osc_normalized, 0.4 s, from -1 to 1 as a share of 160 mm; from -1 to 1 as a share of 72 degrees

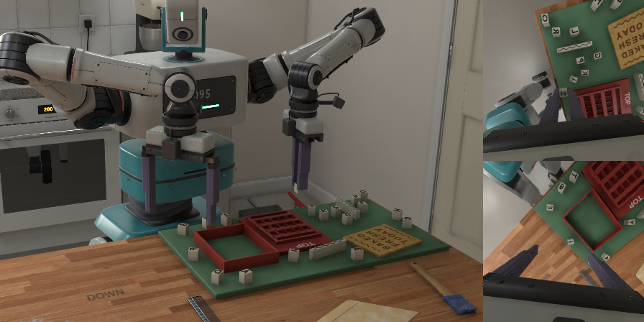R 392 -208 119, 0 0 -100, 88 47 0, 128. L 318 170 85, 0 0 -100, 96 -28 0, 20. Base. Camera 1555 -922 677, -76 57 -31, 59 81 2

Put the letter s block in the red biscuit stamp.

[0.183, 0.268, -0.070, -0.001, -0.003, -0.517, 0.19, 0.111, -0.128, 0.017, 0.001, -0.001, 0.575, 0.71, 0.000, 0.000, 0.000]
